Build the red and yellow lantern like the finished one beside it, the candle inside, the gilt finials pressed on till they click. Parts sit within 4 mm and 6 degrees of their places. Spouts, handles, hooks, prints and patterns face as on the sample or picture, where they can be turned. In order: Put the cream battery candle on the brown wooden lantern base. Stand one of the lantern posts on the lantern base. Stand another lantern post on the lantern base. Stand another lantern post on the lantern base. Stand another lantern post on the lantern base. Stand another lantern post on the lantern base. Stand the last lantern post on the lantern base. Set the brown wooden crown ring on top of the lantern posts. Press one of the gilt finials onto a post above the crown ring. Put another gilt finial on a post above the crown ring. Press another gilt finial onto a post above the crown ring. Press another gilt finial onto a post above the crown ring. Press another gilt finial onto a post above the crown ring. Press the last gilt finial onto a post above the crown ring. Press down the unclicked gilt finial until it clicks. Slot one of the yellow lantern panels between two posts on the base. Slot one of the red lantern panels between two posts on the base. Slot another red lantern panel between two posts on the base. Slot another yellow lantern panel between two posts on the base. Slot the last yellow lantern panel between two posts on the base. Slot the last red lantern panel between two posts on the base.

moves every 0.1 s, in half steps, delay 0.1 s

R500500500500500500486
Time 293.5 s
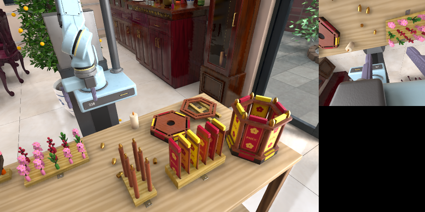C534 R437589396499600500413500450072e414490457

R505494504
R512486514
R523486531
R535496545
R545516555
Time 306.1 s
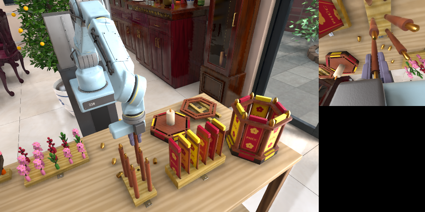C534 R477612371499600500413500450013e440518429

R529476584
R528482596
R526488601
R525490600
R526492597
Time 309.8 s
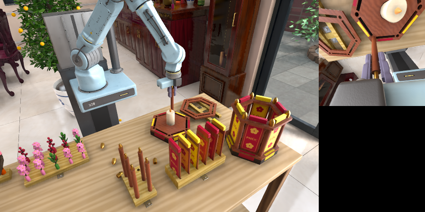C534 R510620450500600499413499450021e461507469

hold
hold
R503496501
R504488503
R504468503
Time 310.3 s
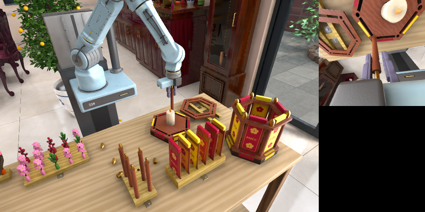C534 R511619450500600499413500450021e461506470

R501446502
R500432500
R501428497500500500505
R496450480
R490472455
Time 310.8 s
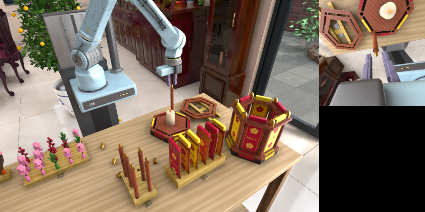C534 R511603449500600499413500450026e452500473

R484480431503500501500
R479480414
R476480399500500500500
R474482396
R473486397
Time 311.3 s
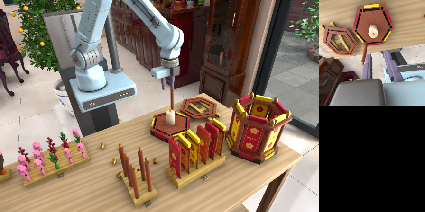C534 R505597425500600500413500450026e448501462

R470490396
R467496395
R466502398
R465508399
R461512401
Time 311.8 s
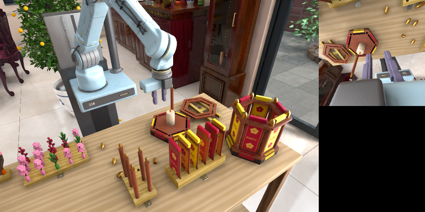C534 R496596397500600500413500450026e446507448

R460512399
R462510398
R462508398
R466508401
R470512409
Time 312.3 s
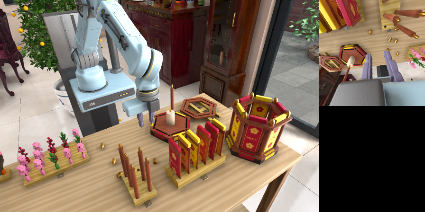C534 R486599369500600500413500450026e443518431

R477520422
R485526449
R493526474
R499514494
hold
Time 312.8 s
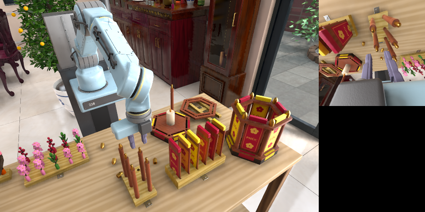C534 R482605356500600500413500450026e443527423

R500500500
hold
R500504500
R500522500
R500544500500500500495
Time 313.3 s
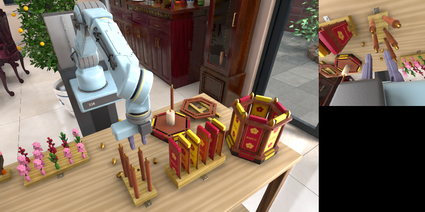C534 R482606356500600500413500450026e443528422

R499560498
R499564498
R499556498
R499540498
R497522499
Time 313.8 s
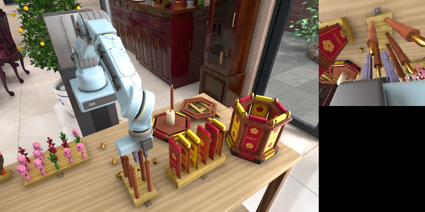C534 R482621356500600500413500450021e445534419

R496510497
hold
R497500499
R500500500500500500479
hold
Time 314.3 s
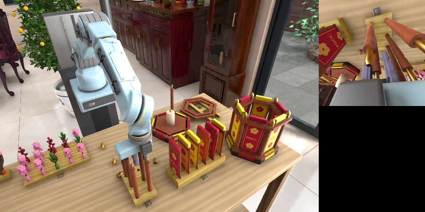C534 R481622356500600500413500450017e444535418

hold
R500500500
hold
hold
R500498500
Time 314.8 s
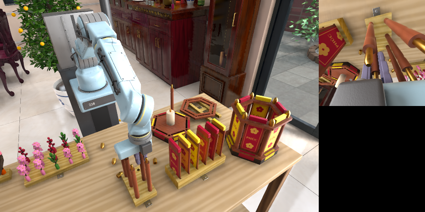C534 R481622356500600500413500450013e445535418

R500490500
R500482500
R501474502
R502470504
R511474521
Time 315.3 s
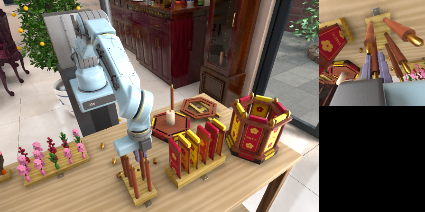C534 R481617356500600500413500450013e444532420

R523486540
R536488560
R544488574
R546488582
R549488589
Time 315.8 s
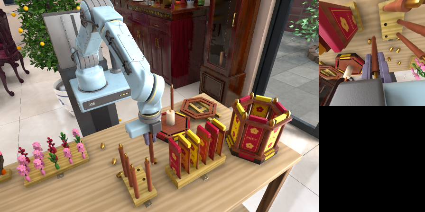C534 R491614373500600500413500450013e448523430

R549488589
R549490589
R551490588
R550490587
R548492587
